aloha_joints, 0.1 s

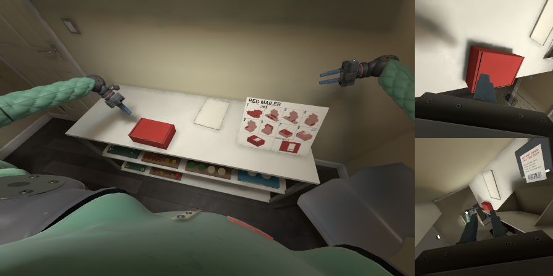R joints 64 53 -56 67 135 -81 20, 910 -425 352, 4 90 -43, -21 -41 -89, 28. L joints 35 81 -51 93 113 -73 -2, 636 619 159, -3 -50 -87, -5 -87 50, 0. Torso joints 771. Base. Head 12 54. Camera 134 13 759, 56 13 -82, 21 -98 0
[0.603, 1.414, -0.886, 1.619, 1.968, -1.271, -0.040, 0.00, 1.109, 0.923, -0.985, 1.175, 2.349, -1.421, 0.343, 0.25, 0.771, 0.000, 0.000, 0.000, 0.216, 0.946]

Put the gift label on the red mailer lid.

[0.602, 1.415, -0.886, 1.617, 1.971, -1.270, -0.044, 0.00, 1.110, 0.923, -0.986, 1.179, 2.348, -1.419, 0.345, 0.25, 0.771, 0.003, -0.024, 0.000, 0.217, 0.944]
